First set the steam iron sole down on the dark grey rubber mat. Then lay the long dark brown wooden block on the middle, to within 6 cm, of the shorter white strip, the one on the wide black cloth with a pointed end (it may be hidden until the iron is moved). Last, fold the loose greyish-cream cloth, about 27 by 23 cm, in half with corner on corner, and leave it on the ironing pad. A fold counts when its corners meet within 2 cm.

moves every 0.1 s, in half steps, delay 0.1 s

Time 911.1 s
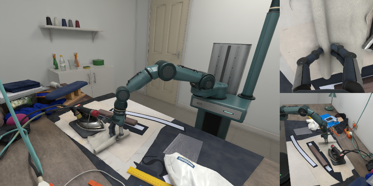C521 R472616395485598486430499571017t500485622i510516623m490516623e530533416

Rt500510496m500492498
Rt500506498
Rt500500501i500499500m500499500
Rt500497502i500501501m500501501
Rt500497502m500502501
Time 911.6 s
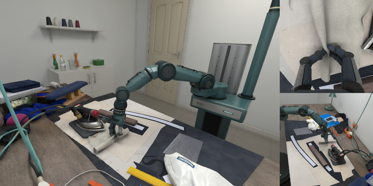C521 R472616395485598486430499571000t500495619i510508621m490508621e530534416

Rt500497502i500502501
Ri500502501m500502501
Rt500498501
hold
R503498499t500498501i500501501
R507498497500504500500
R509498494500506500500m500501501
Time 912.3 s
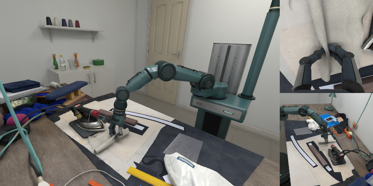C521 R472616395485598486430499571006t500490621i510511622m490511622e530534416

R511498490500506500500t500496501i500502501m500503501
R512500488498506499500i500502500
R509500494t500496500
R503498499500502500500
R502498501
